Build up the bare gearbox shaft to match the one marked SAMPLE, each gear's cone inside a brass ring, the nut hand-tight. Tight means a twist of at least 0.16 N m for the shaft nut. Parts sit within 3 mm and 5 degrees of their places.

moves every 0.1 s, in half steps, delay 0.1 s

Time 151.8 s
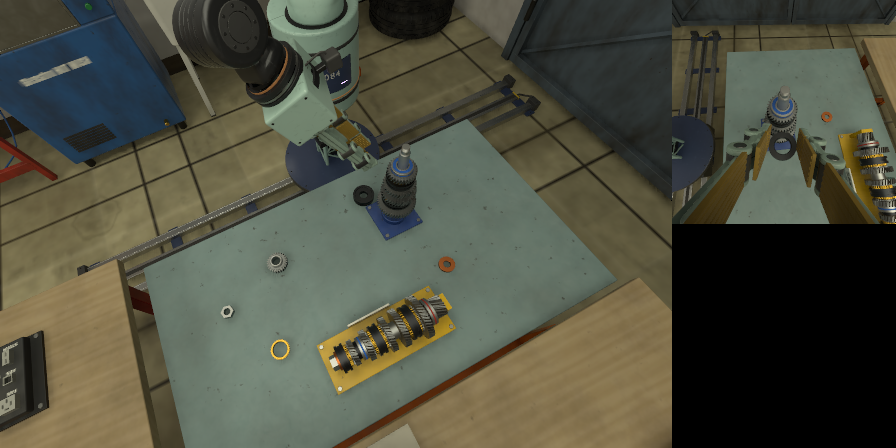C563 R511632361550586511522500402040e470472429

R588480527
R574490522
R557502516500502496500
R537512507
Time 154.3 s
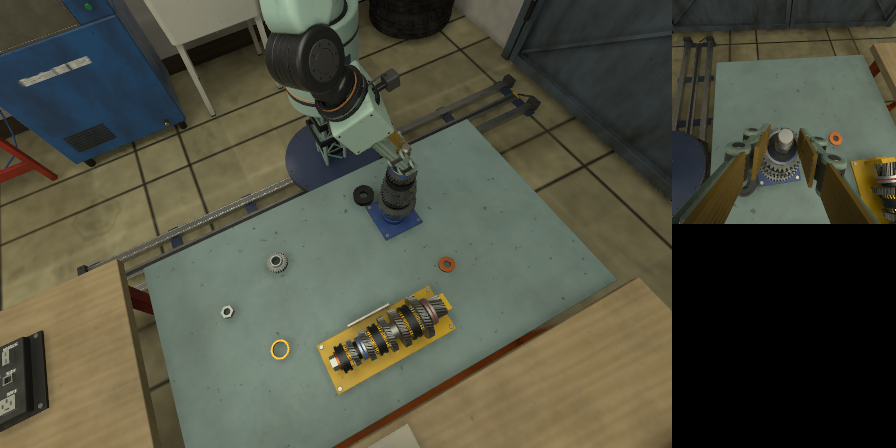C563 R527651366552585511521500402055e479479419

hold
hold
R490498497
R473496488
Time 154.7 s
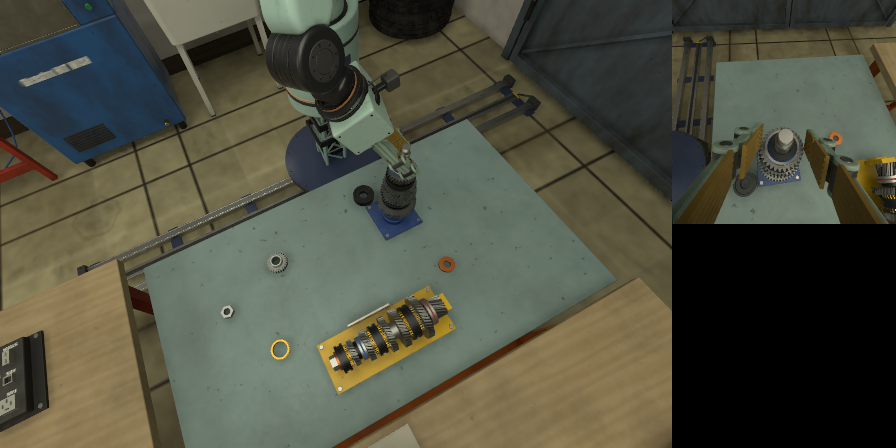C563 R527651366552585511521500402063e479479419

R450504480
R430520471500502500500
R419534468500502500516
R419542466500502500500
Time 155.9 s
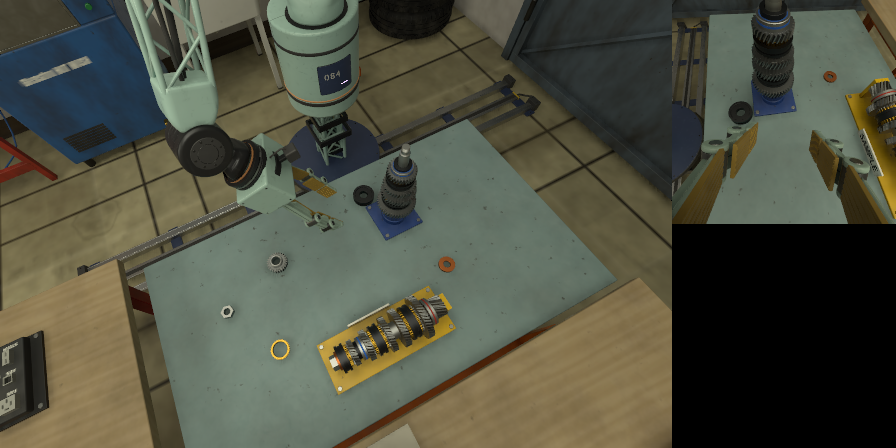C563 R477675345553584509516501401079e445503395

R421552466498504502500
R421550466
R419550466498504504500
R419550466498504504500
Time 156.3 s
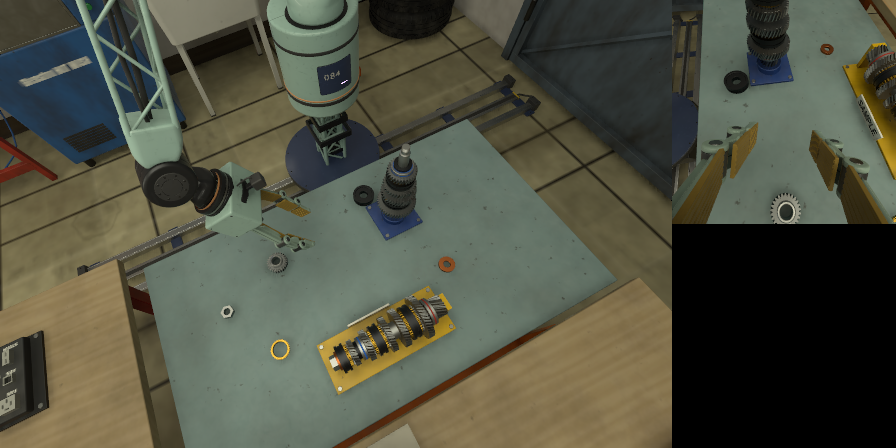C563 R459687337554584509515501401079e433515389

R423548468
R430550471498504504500
R448546478
R471540486
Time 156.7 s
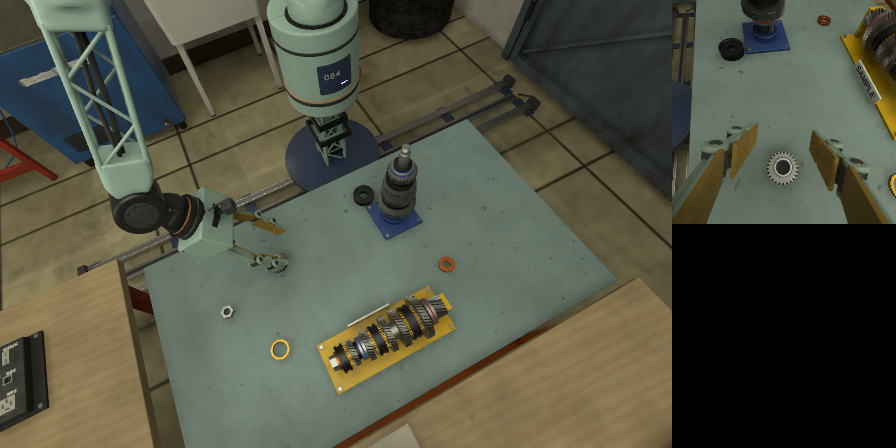C563 R444697331554584508513501401079e422527384

R487526493496502502500
R498512498
hold
hold
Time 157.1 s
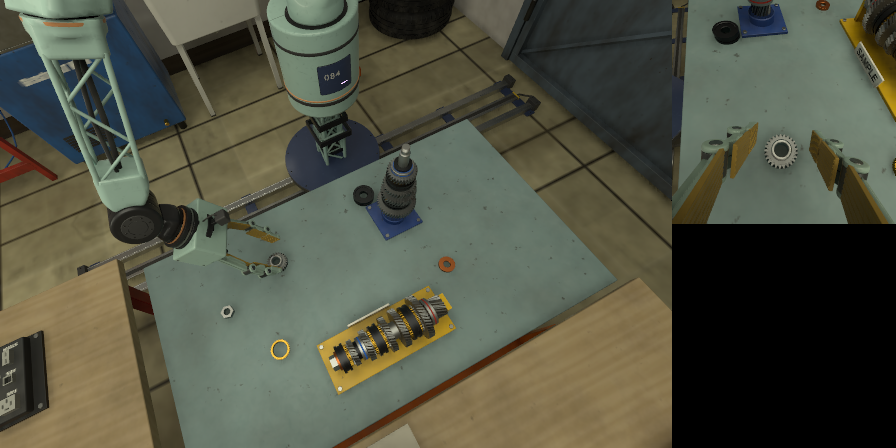C563 R442701330553584507512500401079e421529383

hold
R500520500
R500542500
R502552498
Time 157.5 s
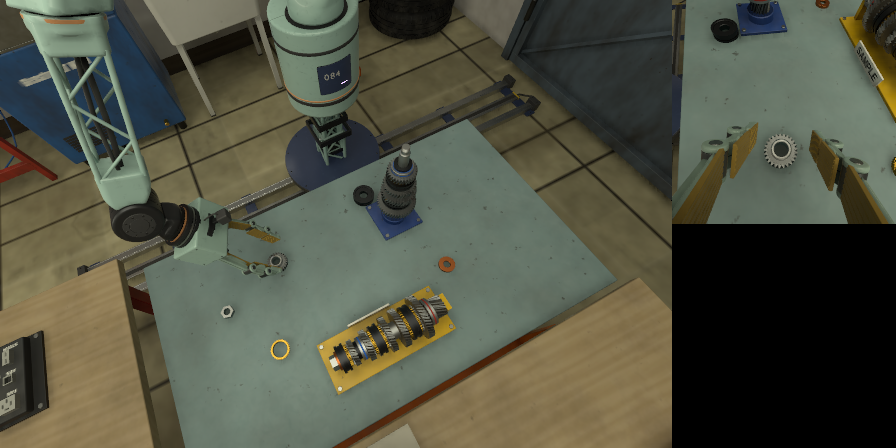C563 R442703330553585506512500401079e420532381

R502544500
R500532500
R498522500
R498510500
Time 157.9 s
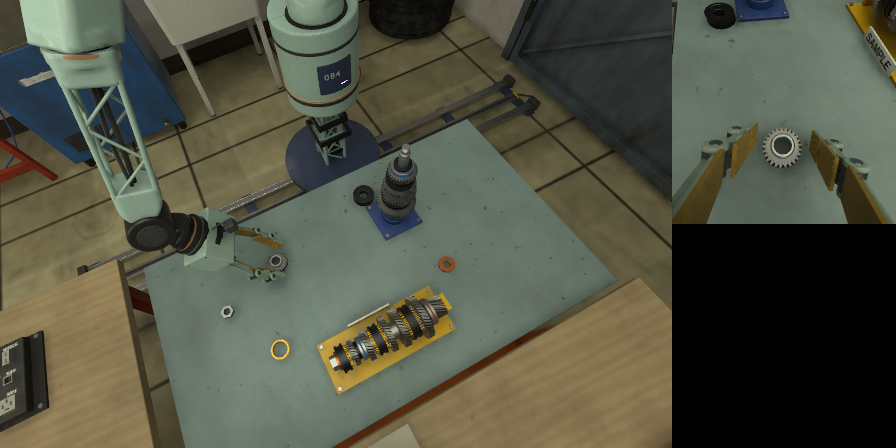C563 R442713330553584507512500401079e419538378

R500502500
hold
R500500500500500502468
hold
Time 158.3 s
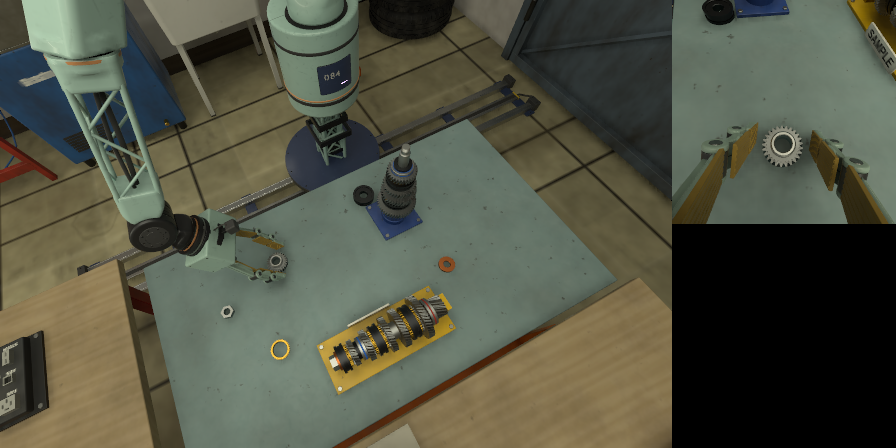C563 R442713330553585506512500401079e419538378

hold
hold
hold
hold
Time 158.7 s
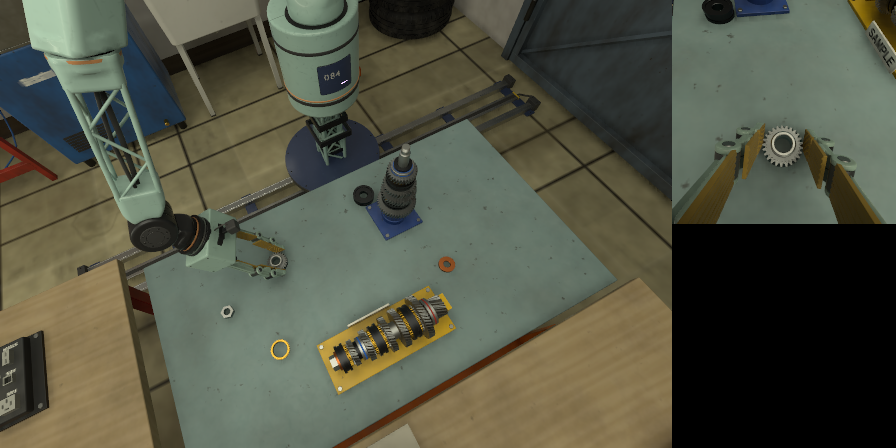C563 R442713330552585506512500401059e419538378

hold
hold
R502476500
R504450502
R515422507
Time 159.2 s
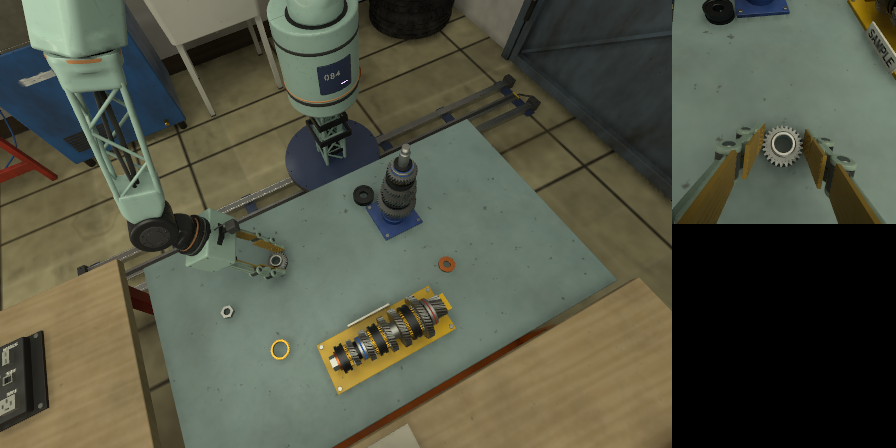C563 R443708330552585506512500401058e420534380

R527408512
R544404519
R556412524
R568420527
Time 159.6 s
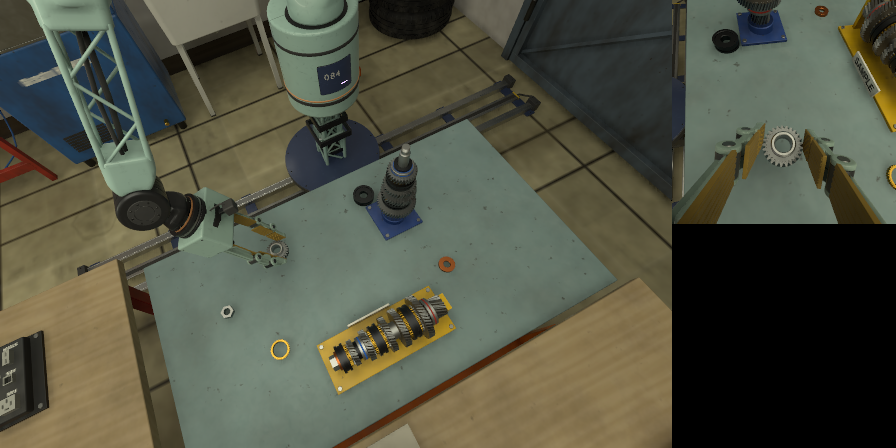C563 R452689334551586505511499401058e429516389

R575424530
R577426532
R577426530
R575424530
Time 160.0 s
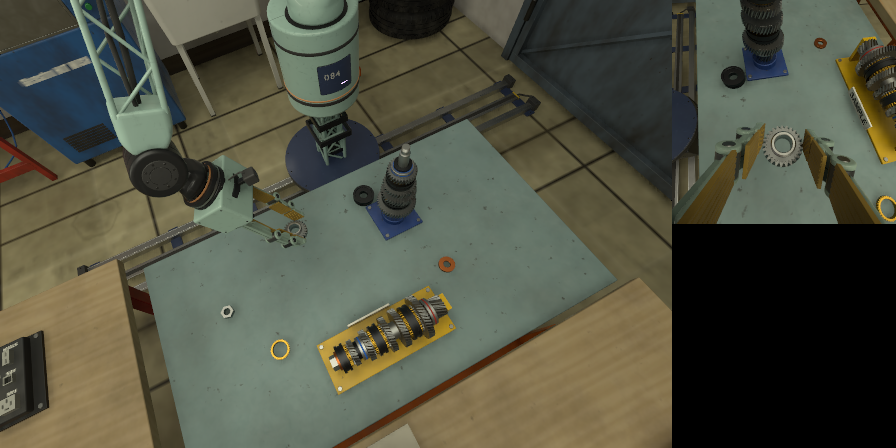C563 R468672341551586505511499401058e442500398

R572424529
R570422529
R570420529
R570420529
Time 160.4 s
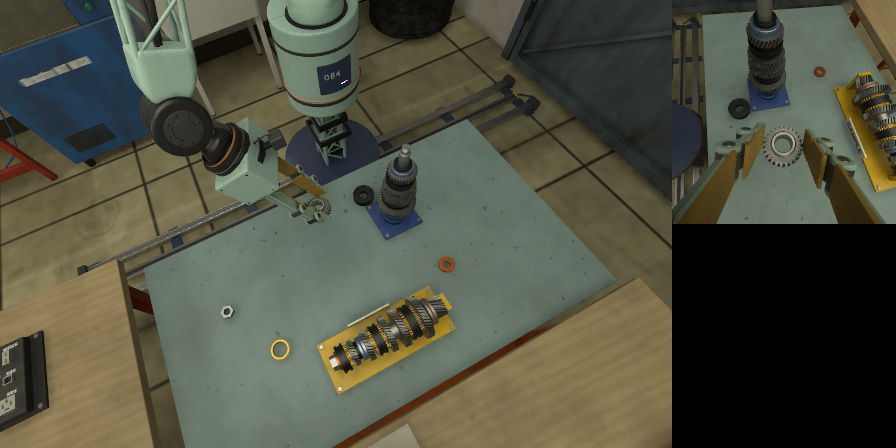C563 R483655347551586505512499401058e453487410

R570420529
R570420529
R575424530
R581432532
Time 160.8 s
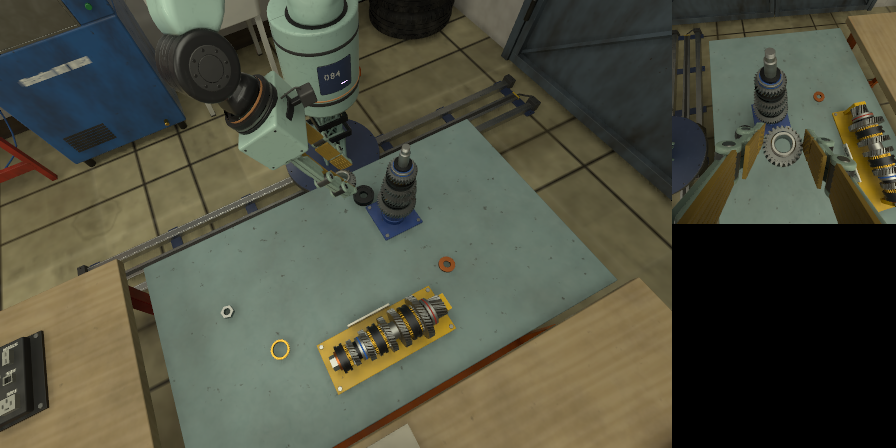C563 R497640353551586505512499401058e464475425

R585442534
R589458537
R591474537
R577492530
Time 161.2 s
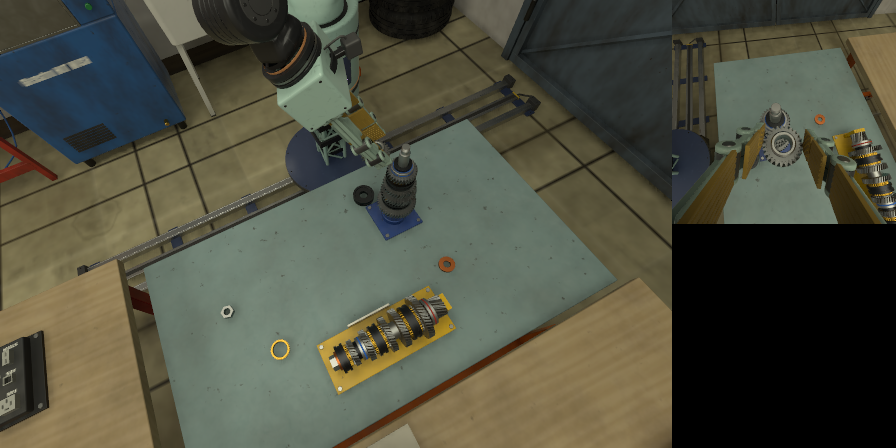C563 R516629361551586506512500401058e474468436

R558506524
R535516513
R517518507
R504512502
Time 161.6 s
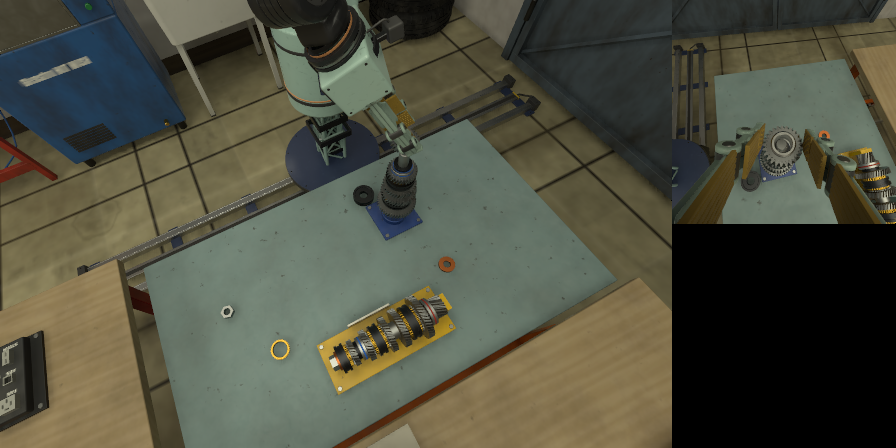C563 R527632366552585506512500401058e478468435

hold
R500498500
hold
hold
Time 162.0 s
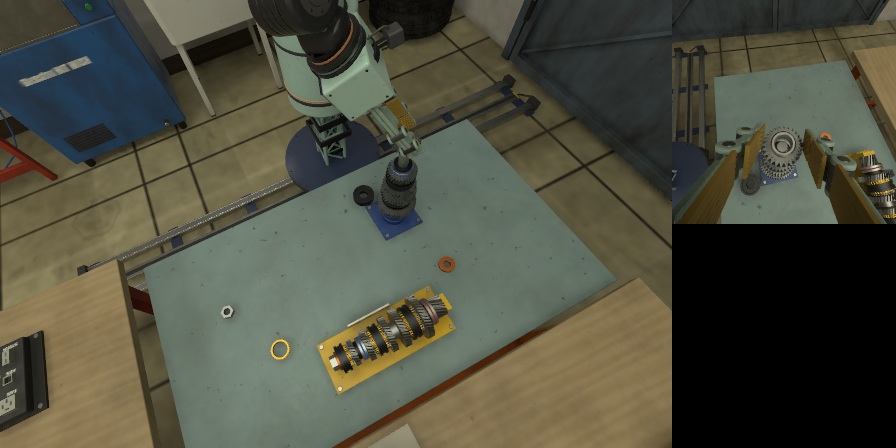C563 R527632366552585506512500401058e478469435

hold
R500514500
R500530500
R502546498
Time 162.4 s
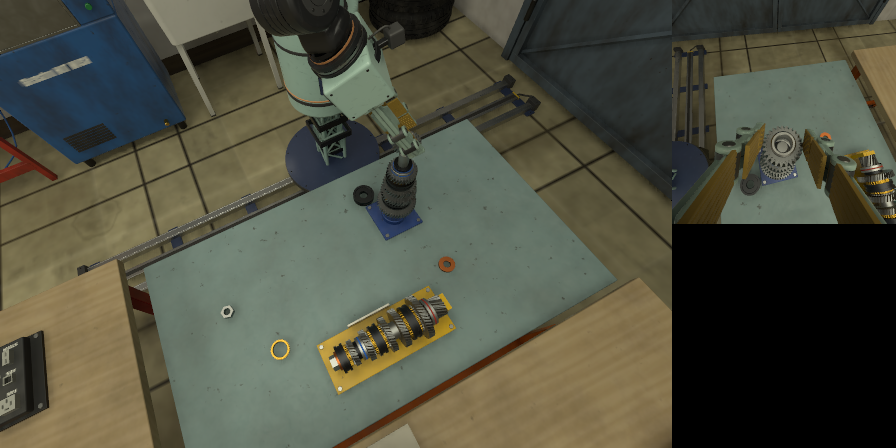C563 R527635366552585507512500401058e478470432

R500554500
R500548500
R498536500
R500524500
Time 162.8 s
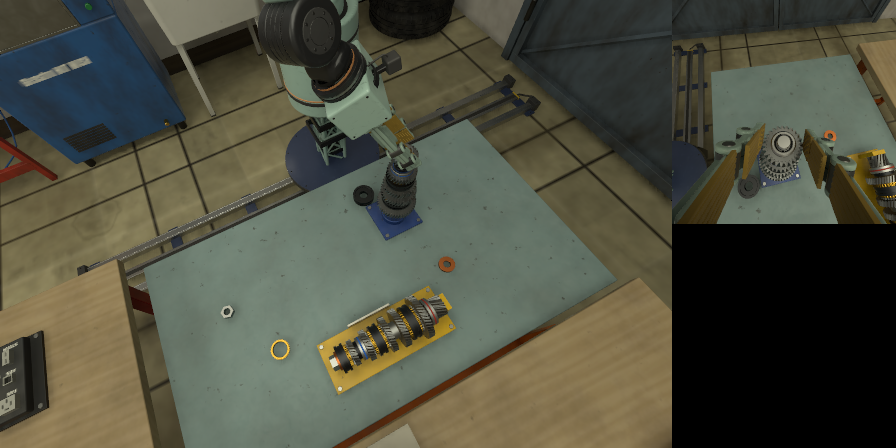C563 R527645366553585507513501401058e479475424

R500518500
hold
R500502500
hold
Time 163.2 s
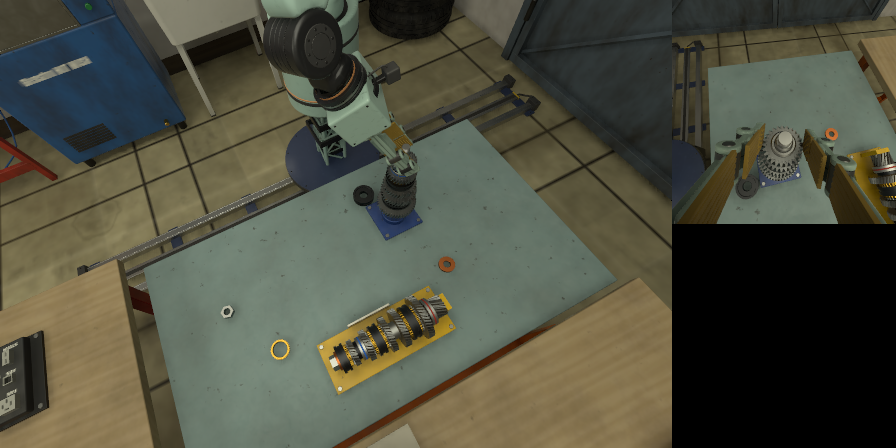C563 R527648366552585506512500401058e479476423

hold
R500502500500500500523
hold
hold
hold
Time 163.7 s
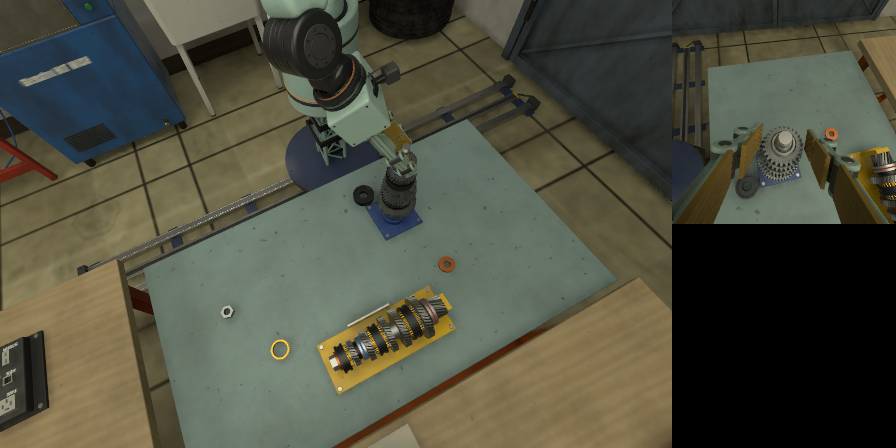C563 R527648366552585506512500401082e479476422

hold
hold
R490494499
R470486498
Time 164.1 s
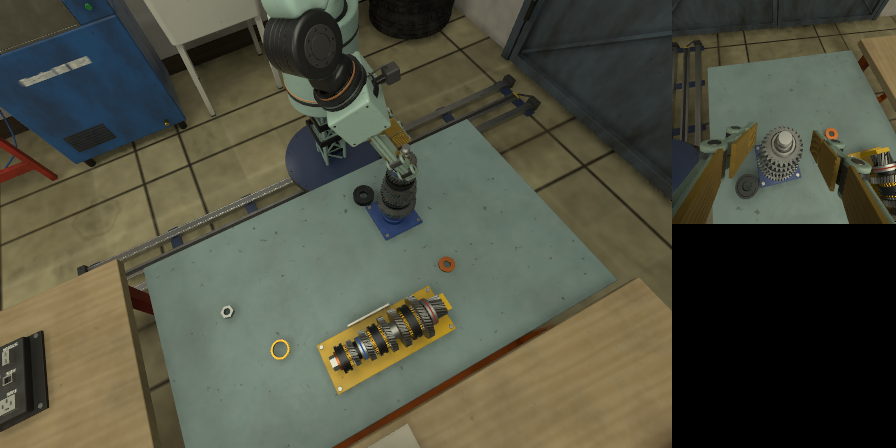C563 R527648366552585506512500401082e479476423

R443484486
R421490468500498500500
R416504450502498500487
R419520436502498500500
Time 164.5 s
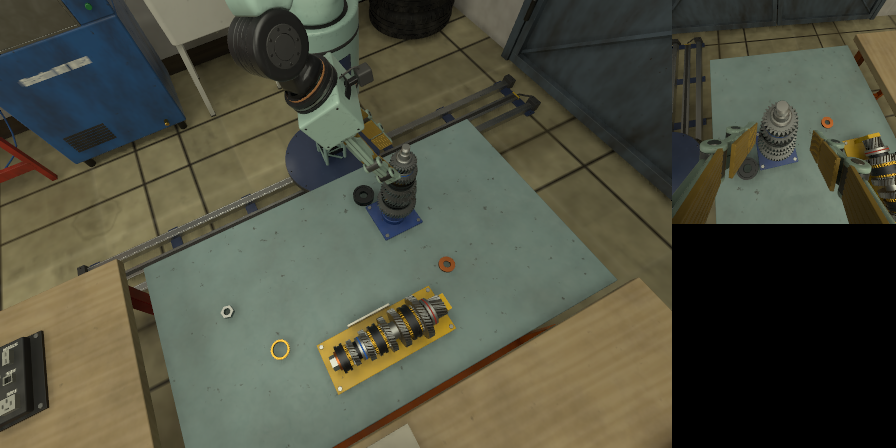C563 R511646359553585507513500401082e469477421

R428534425
R434540421
R440542418498500502500
R444546418
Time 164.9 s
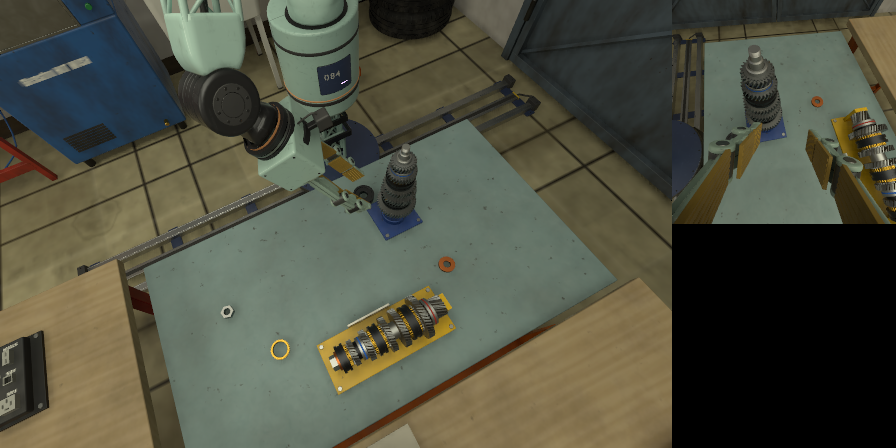C563 R495655340553584509515501401069e460489407

R446548418
R447548416
R447548416
R447550416496504500500
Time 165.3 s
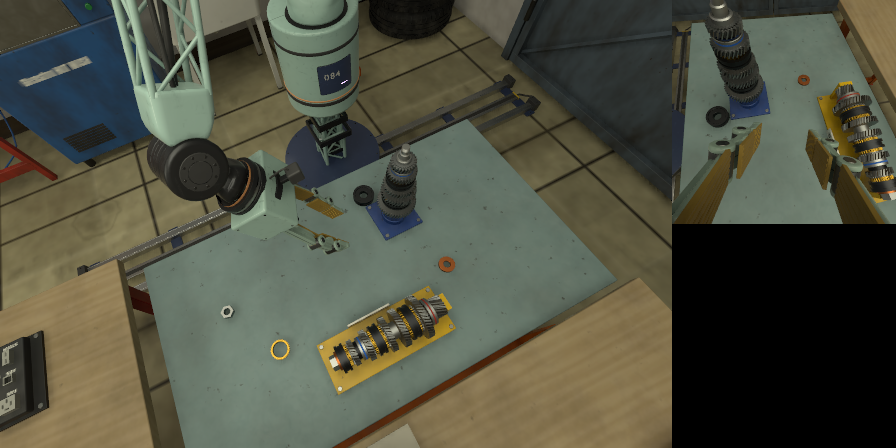C563 R485664324553584509515501401069e453503393

R448552418
R446552418496504502500
R446550418
R446550420
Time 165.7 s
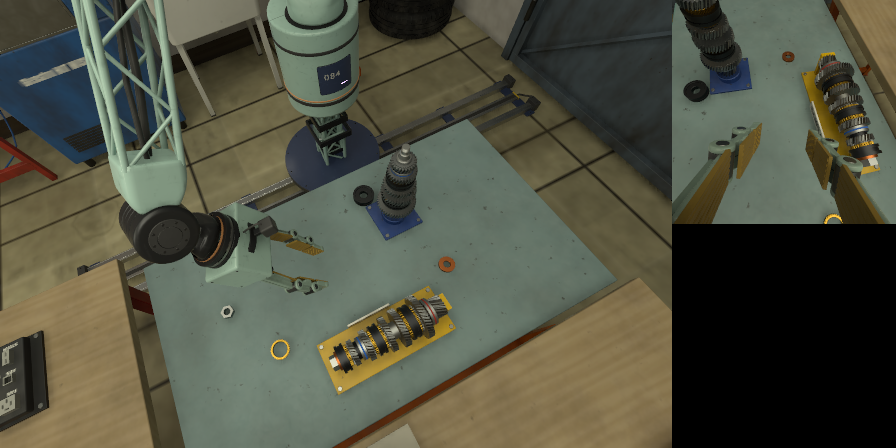C563 R473674306553585509514502401069e446520381

R444552420
R444552418
R446552418
R446552420496504500500
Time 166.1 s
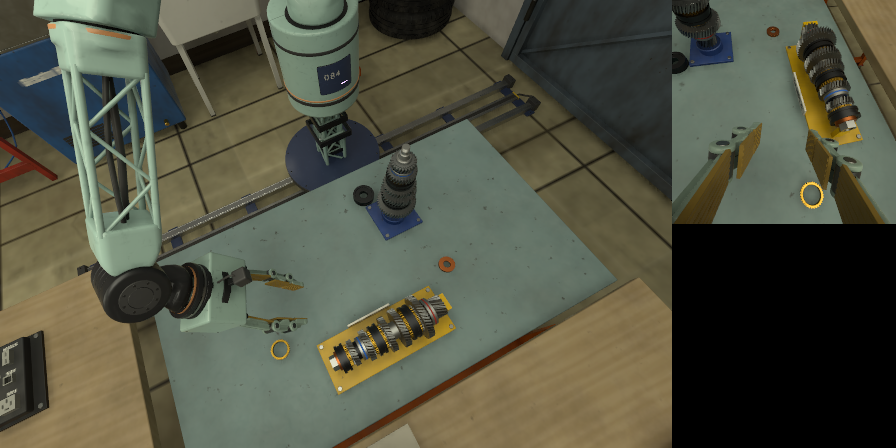C563 R459686286552585509514502401069e438541371

R448556424
R452558429
R466556446
R481548467
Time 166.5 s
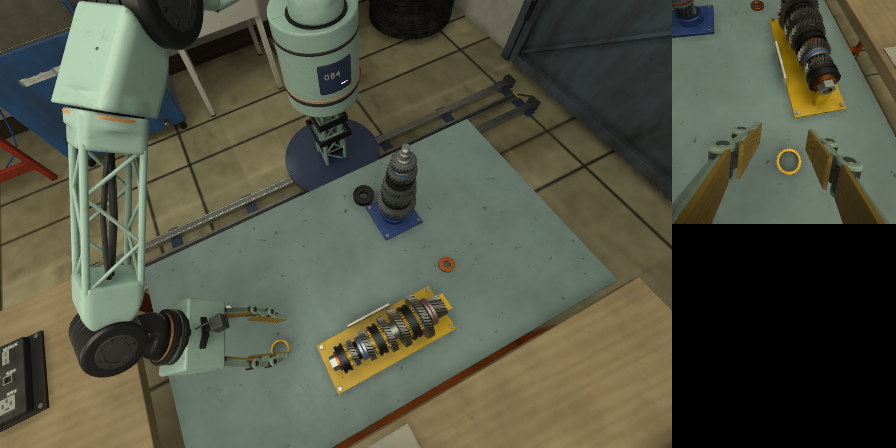C563 R449698273553585509514502401069e432563363

R493532485
R498516494
hold
hold
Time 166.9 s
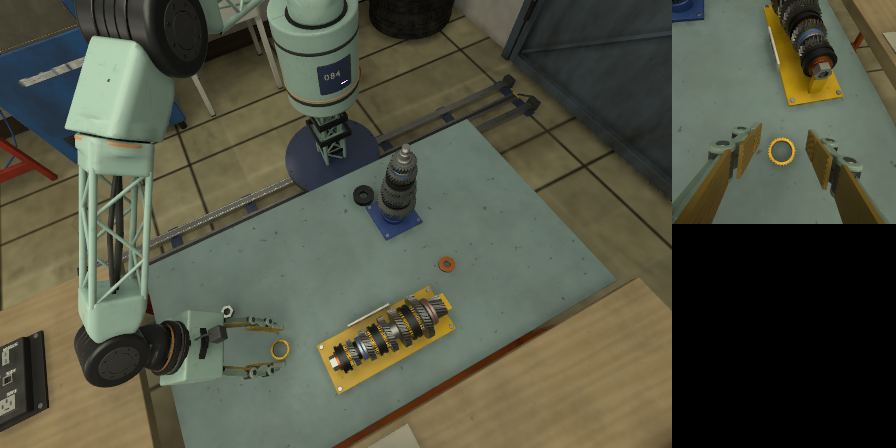C563 R449701272553585507513501401069e431567363

R500520498
R500540498
R502552498
R500544500
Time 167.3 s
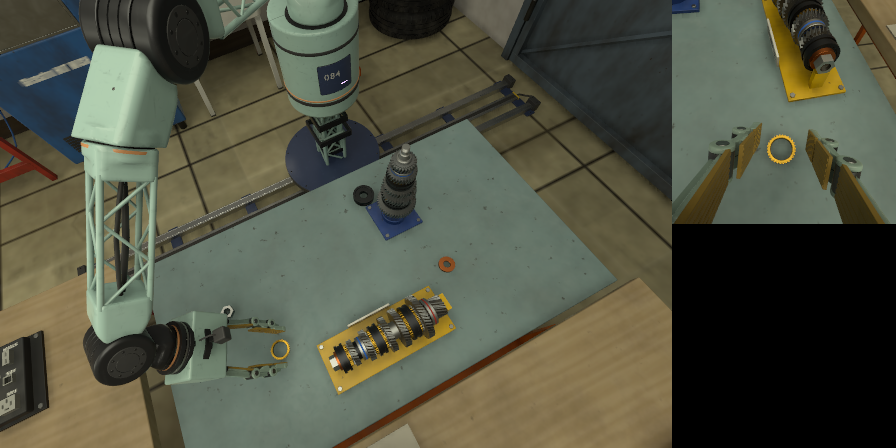C563 R449708272553585507513501401069e431572361

R500532500
R500524500
R500512500
hold
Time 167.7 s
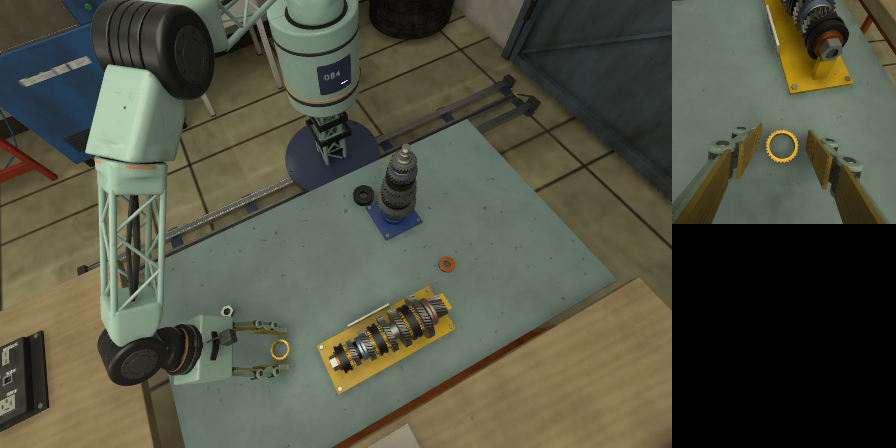C563 R449714272553585507512500401069e431576360

hold
R500500500498500500468
hold
hold
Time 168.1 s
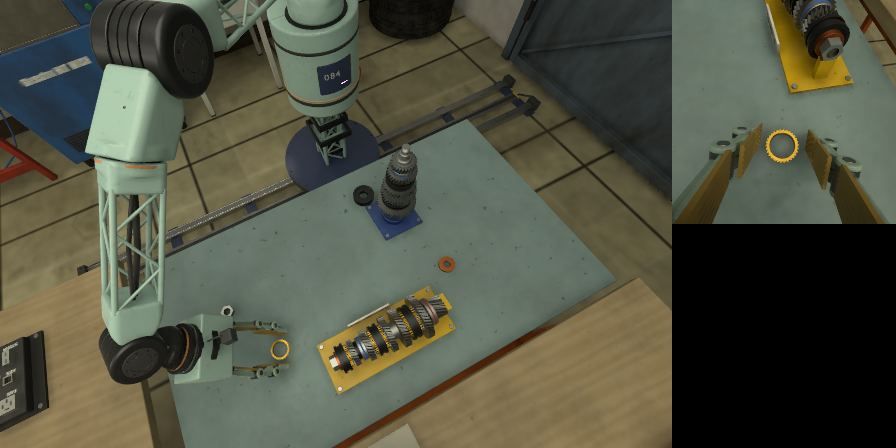C563 R449713272553585506512500401049e431575361

hold
hold
hold
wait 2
R502478502
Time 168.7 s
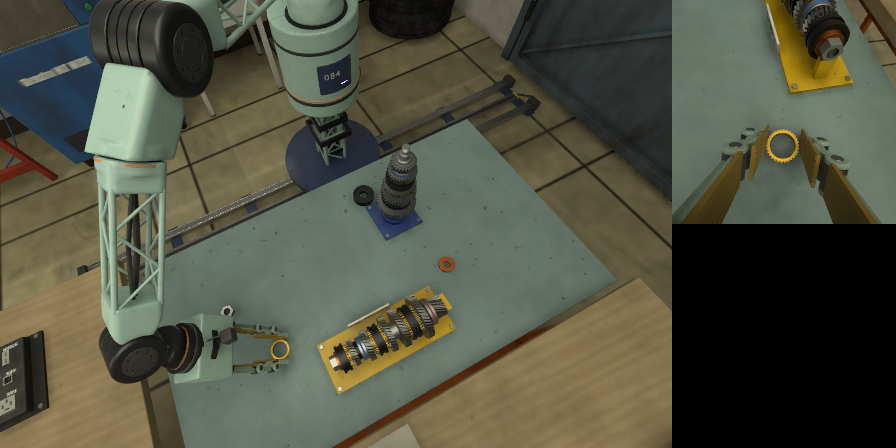C563 R449713272553585506512499401047e431575361

R504452506
R511424515
R522412526
R537410543
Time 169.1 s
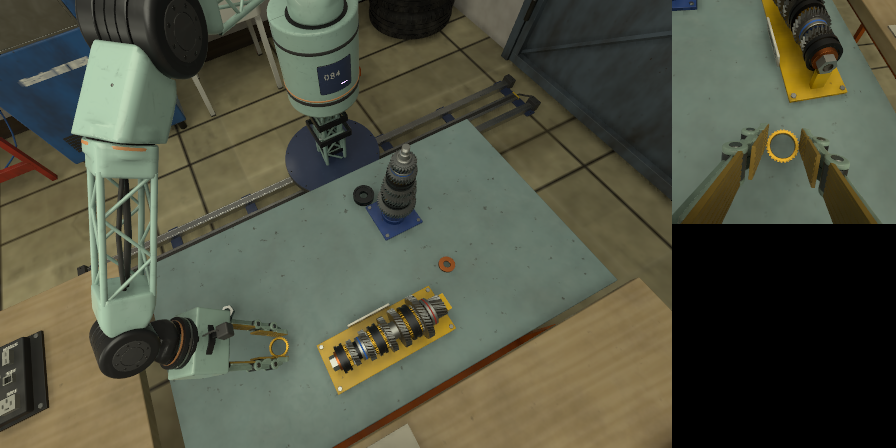C563 R451702274553585505511498401047e432560365

R546418555
R555432564
R559438568
R561440570
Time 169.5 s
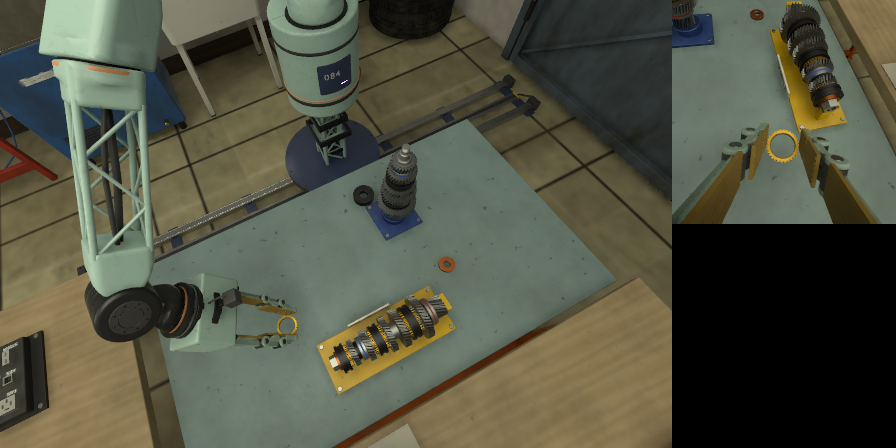C563 R463684288552585504511497401047e440535373

R559440570
R559440570
R559440568
R557436568
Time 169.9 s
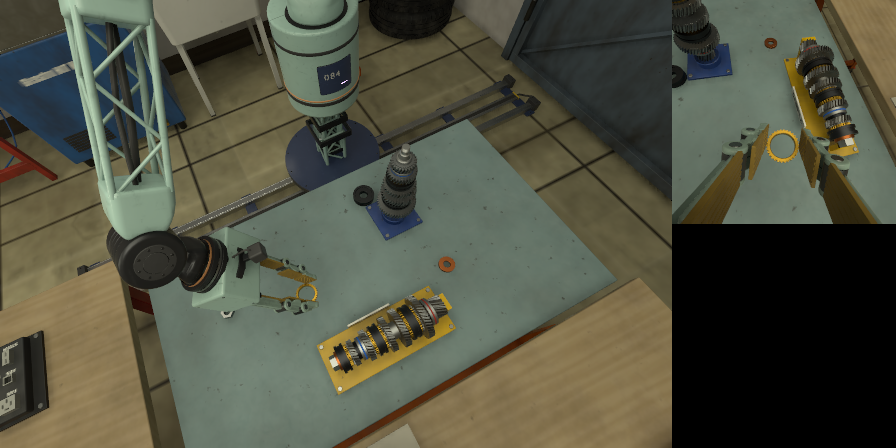C563 R475671304552585504511498401047e448516384

R557436568
R559434568
R557434566
R557432566
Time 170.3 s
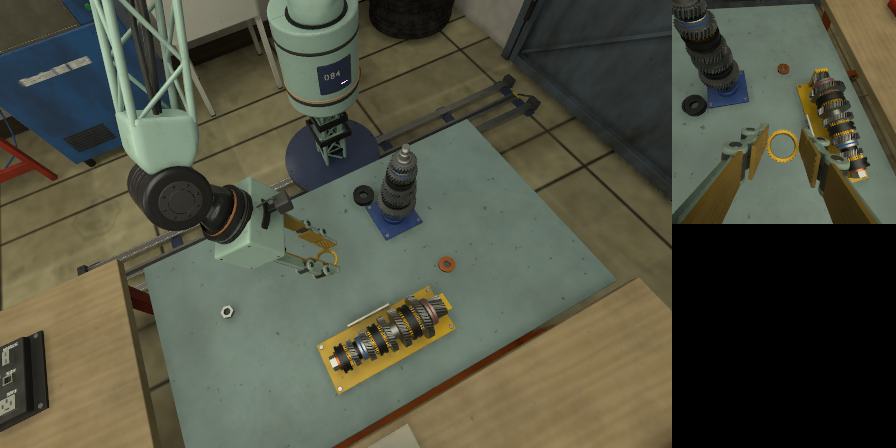C563 R488656319552585504511498401047e456499397

R557432564
R557434564
R559438566
R562442569
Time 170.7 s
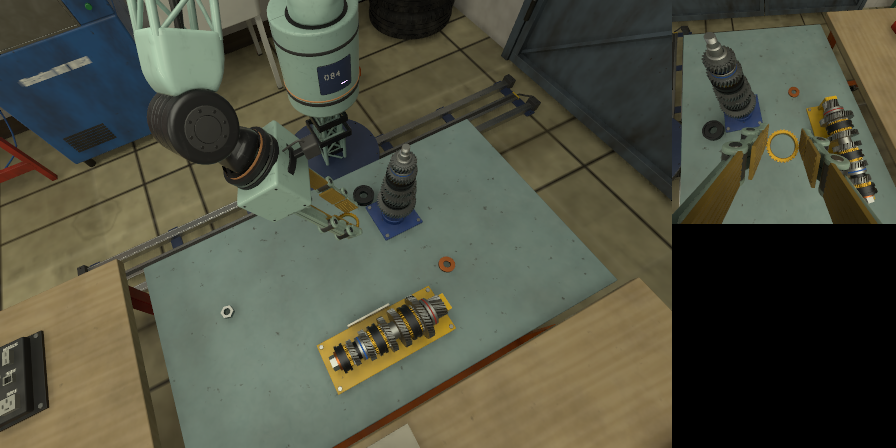C563 R500642333552585504511498401047e464485411

R564446571
R564452575504498498500
R566460577
R568472577
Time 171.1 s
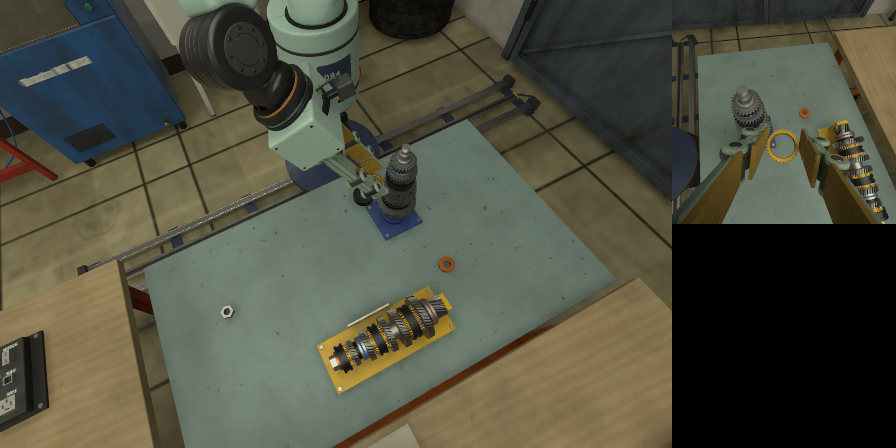C563 R513632350552585504511498401047e471473427

R566482575
R555492562
R542502549
R526512530
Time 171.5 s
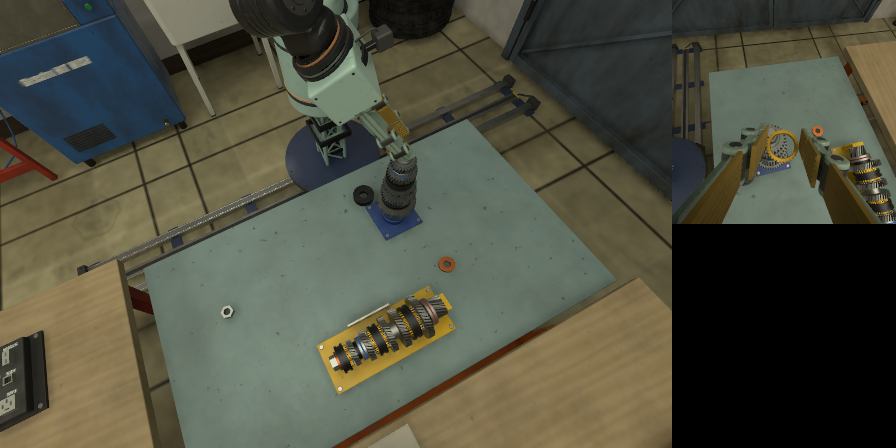C563 R525630364552585505511499401047e477468436

R513518515
R506512506
hold
hold
